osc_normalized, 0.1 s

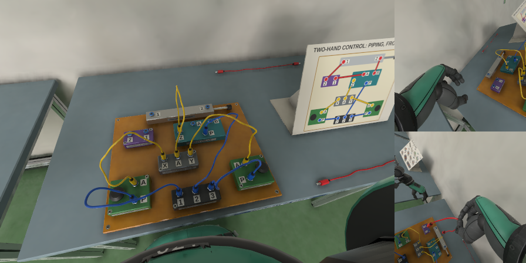R 359 29 1501, 9 8 -99, 83 54 12, 0, tips 17 39 107, 19 52 108, 6 45 63, -10 43 56, -22 42 51. L 432 313 1133, 12 -28 -95, -82 52 -26, 31, tips 15 -24 124, 24 -70 126, 6 -70 125, -10 -40 66, -21 -39 59. Base. Head -11 49. Camera 116 -15 1316, 57 -13 -81, -20 -98 2

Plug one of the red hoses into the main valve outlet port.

[0.000, 0.000, 0.000, 0.000, 0.000, 0.000, 0.99, 0.000, 0.000, 0.000, 0.000, 0.000, 0.000, 0.000, 0.000, 0.000, 0.000, 0.000, 0.000, 0.000, 0.000, 0.000, 0.000, 0.000, 0.000, 0.000, 0.000, 0.000, 0.36, 0.000, 0.000, 0.000, 0.000, 0.000, 0.000, 0.000, 0.000, 0.000, 0.000, 0.000, 0.000, 0.000, 0.000, 0.000, 0.000, 0.000, 0.000, 0.000, 0.000]
